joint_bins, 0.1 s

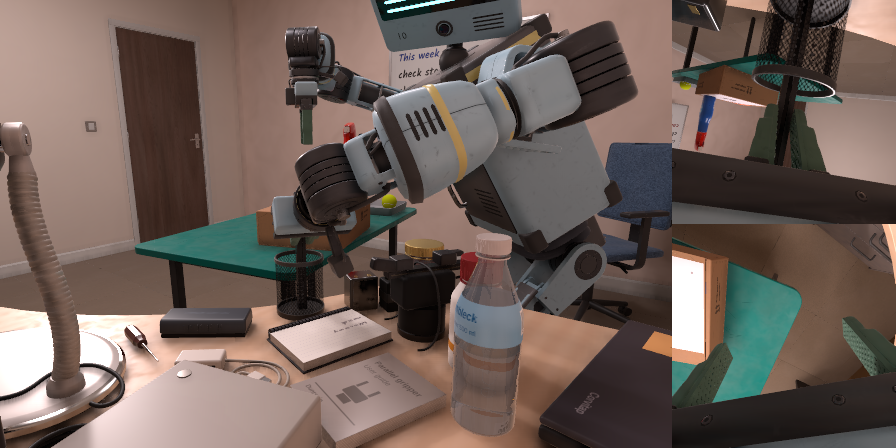R joints 137 5 -86 79 -75 98 -104, 497 35 287, 0 0 -100, 0 100 0, 110. L joints -51 110 59 81 162 -64 -102, 526 367 133, 14 -85 -51, 99 16 1, 14. Torso joints 358. Camera 549 1017 292, -12 -97 -21, -99 12 -1

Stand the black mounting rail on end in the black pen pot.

128 128 128 128 128 128 128 255 127 128 128 128 128 128 127 0 128
